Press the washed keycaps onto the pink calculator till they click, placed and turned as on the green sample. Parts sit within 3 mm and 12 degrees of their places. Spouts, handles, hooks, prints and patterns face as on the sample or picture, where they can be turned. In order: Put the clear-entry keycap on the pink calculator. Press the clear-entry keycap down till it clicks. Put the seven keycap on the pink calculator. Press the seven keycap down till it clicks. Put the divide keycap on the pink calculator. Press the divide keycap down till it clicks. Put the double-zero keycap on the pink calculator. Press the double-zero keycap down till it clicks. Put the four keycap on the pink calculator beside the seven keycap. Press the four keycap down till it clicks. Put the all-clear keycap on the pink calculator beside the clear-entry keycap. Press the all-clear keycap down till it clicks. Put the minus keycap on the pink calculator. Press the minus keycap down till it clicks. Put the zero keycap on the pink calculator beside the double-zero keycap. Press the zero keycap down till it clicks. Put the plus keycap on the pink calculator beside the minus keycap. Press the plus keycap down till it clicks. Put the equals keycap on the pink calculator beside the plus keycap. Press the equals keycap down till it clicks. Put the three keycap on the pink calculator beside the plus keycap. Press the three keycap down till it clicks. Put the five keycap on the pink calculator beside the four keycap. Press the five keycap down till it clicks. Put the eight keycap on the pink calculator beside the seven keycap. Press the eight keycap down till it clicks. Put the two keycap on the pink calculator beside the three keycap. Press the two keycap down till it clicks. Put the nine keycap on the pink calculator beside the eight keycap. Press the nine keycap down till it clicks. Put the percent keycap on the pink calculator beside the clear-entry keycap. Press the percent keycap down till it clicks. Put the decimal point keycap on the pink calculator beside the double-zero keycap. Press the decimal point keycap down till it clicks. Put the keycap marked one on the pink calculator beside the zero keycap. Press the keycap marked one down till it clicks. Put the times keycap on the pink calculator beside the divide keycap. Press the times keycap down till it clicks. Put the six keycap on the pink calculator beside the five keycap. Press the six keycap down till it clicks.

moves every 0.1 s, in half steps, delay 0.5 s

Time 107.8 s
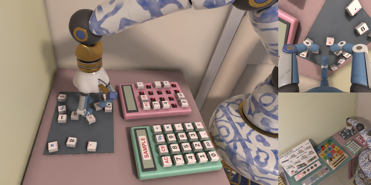C541 R477614355501600501402501482031t500476633i520512633m479512632e551517346

hold
R500506500
R502512499
R502514499e497506490
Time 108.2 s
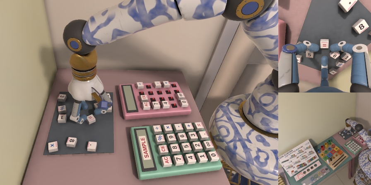C541 R475619354500600500401500487031t500476633i520512633m479512632e547522345

R500510500e499506491
R498506501
hold
R500502500
